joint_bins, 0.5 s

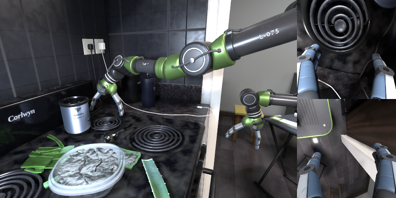R joints -1 -37 128 0 -114 0, 227 -218 760, 29 1 -96, 96 2 29, 126, tips 0 -75 146, 12 74 147, -12 74 147. L joints -15 62 29 -31 -52 -135, 844 68 956, 13 3 -99, 94 32 13, 126, tips 0 75 145, 12 -74 146, -12 -73 147. Torso joints 606. Camera 347 693 1254, 39 -87 -31, -92 -40 -3

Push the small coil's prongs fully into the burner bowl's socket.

128 128 128 128 128 128 255 128 128 128 128 128 128 128 128 128 130 136 107 124 140 134 255 128 128 128 128 128 128 128 128 128 128
